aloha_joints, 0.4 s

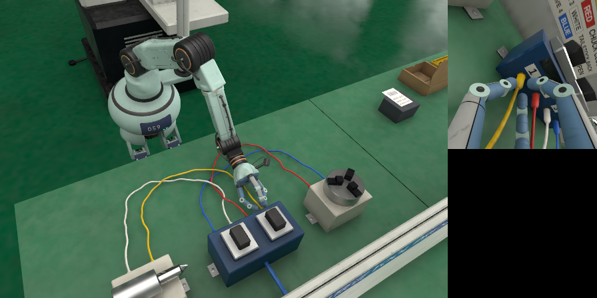R joints -19 49 104 25 -59 51, 670 150 54, 97 -4 -25, 8 -89 45, 20, tips 0 -18 147, 15 9 146, -16 9 146. Torso joints 263. Base. Camera 1093 -252 951, -58 34 -74, 48 88 3
[-0.328, 0.852, 1.815, 0.435, -1.032, 0.895, 0.14, 0.000, -0.018, 0.147, 0.015, 0.009, 0.146, -0.016, 0.009, 0.146, 0.263, 0.000, 0.000, 0.000]

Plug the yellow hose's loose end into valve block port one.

[-0.330, 0.796, 1.846, 0.453, -0.972, 0.880, 0.14, 0.000, -0.020, 0.147, 0.018, 0.010, 0.146, -0.018, 0.010, 0.146, 0.263, 0.000, 0.000, 0.000]
